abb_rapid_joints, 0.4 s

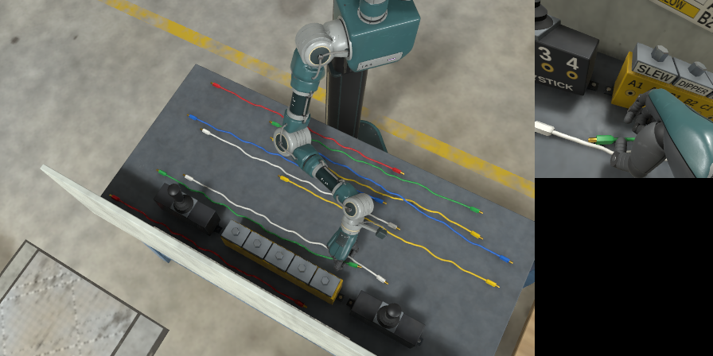R joints 19 21 -26 92 -9 -82 87, 588 -207 42, 22 12 -97, 54 -84 1, 13, tips 17 27 106, 17 66 108, 6 44 74, -10 40 66, -21 39 60. Torso joints 783. Base. Camera 957 -414 1760, -39 1 -92, 24 97 -9
MoveAbsJ [19.5,21.0,-26.2,91.9,-8.9,-82.2,86.6], vmax, fine, tool0;
g_MoveTo 12.8;
Set_thumb [17.2,27.2,106.3];
Set_index [17.4,66.2,108.2];
Set_middle [6.2,43.6,74.1];
Set_ring [-9.9,39.9,66.1];
Set_little [-21.5,39.4,59.7];
Set_torso [782.9];
Set_base [0.0,0.0,0.0];

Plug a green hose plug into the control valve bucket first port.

MoveAbsJ [16.4,27.6,-26.4,94.5,1.0,-71.0,75.5], vmax, fine, tool0;
Set_thumb [17.1,27.1,106.6];
Set_index [17.4,66.3,108.2];
Set_middle [6.1,43.6,73.8];
Set_ring [-10.0,40.0,65.4];
Set_little [-21.2,39.4,59.7];
Set_base [0.0,-0.1,0.0];
